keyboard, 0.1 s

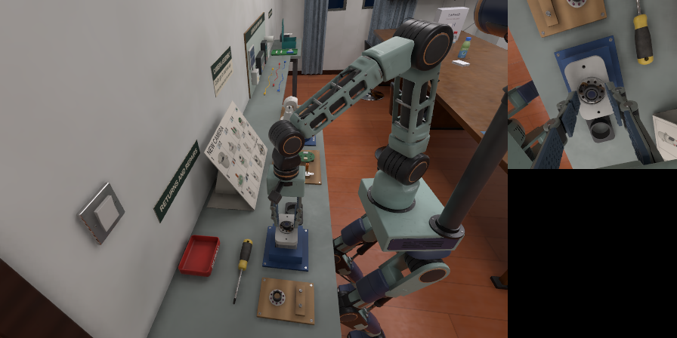R 53 592 511, 1 100 0, -99 0 17, 44. Base. Camera 731, -4 61 79, 100 7 0

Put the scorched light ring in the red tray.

> f1
